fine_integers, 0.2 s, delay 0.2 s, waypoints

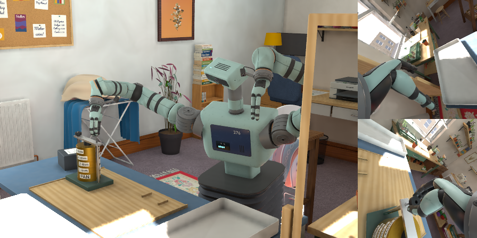R 488 -450 1071, 0 0 -100, 91 42 0, 21, tips 13 22 104, 17 55 105, 3 56 106. L 449 236 1233, 0 0 -100, -96 -27 0, 81, tips 13 10 103, 18 -89 104, 3 -90 105. Base. Camera 1779 762 1557, -82 -52 -24, -53 85 1
48772,-45009,107083,-16817,-26459,-27,2079,1261,2194,10419,1723,5498,10473,330,5567,10559,44948,23623,123342,-25068,18917,88,8060,1279,1034,10331,1779,-8908,10424,345,-8958,10523,0,0,0

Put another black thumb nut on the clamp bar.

48772,-45009,106683,-16760,-26621,-59,621,1326,4095,9821,1670,4438,10129,387,4690,10247,44943,23652,123333,-25044,19003,74,8060,1279,1034,10331,1779,-8908,10424,345,-8958,10523,31,79,2
